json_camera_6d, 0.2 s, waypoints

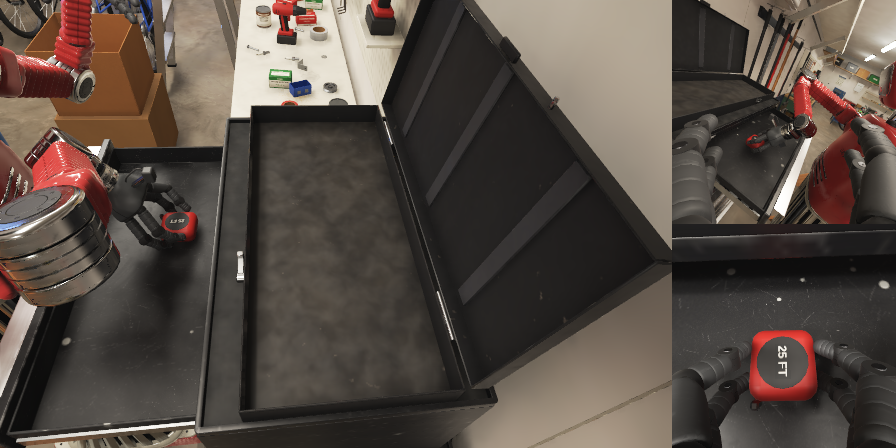R -330 2 824, 55 49 68, 10 77 -63, 60, tips 18 -39 147, 18 37 146, -18 37 146, -18 -39 146. L -479 -441 785, 43 77 -47, -78 6 -63, 126, tips 18 74 147, 18 -74 147, -18 -74 147, -18 74 147. Camera 684, 7 -64 -77
{"right": {"position": [-0.330, 0.002, 0.824], "rotation": [0.828, -0.416, -0.376, 0.100, 0.769, -0.631], "gripper": 0.060, "thumb": [0.018, -0.039, 0.147], "index": [0.018, 0.037, 0.146], "middle": [-0.018, 0.037, 0.146], "ring": [-0.018, -0.039, 0.146]}, "left": {"position": [-0.479, -0.441, 0.785], "rotation": [0.456, -0.637, -0.621, -0.777, 0.055, -0.627], "gripper": 0.126, "thumb": [0.018, 0.074, 0.147], "index": [0.018, -0.074, 0.147], "middle": [-0.018, -0.074, 0.147], "ring": [-0.018, 0.074, 0.147]}}

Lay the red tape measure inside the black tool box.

{"right": {"position": [-0.327, -0.013, 0.807], "rotation": [0.827, -0.417, -0.378, 0.100, 0.769, -0.631], "gripper": 0.045, "thumb": [0.018, -0.022, 0.144], "index": [0.018, 0.012, 0.141], "middle": [-0.018, 0.012, 0.141], "ring": [-0.018, -0.012, 0.141]}, "left": {"position": [-0.479, -0.442, 0.785], "rotation": [0.456, -0.637, -0.621, -0.777, 0.055, -0.627], "gripper": 0.126, "thumb": [0.018, 0.074, 0.147], "index": [0.018, -0.074, 0.147], "middle": [-0.018, -0.074, 0.147], "ring": [-0.018, 0.074, 0.147]}}
